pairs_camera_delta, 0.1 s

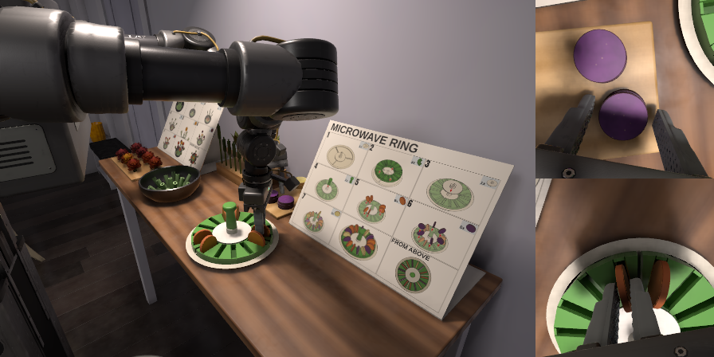R -18 119 795, 4 91 42, -18 42 -89, 13. L 9 39 978, 10 97 20, -97 14 -22, 60. Base. Camera 497, -4 -90 -43

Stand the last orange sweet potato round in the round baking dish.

R: position x=+0 y=+0 z=+0 grip=+7 | L: position x=+0 y=+0 z=+0 grip=-13 | base forward=+0 left=+0 turn_left=+0.0
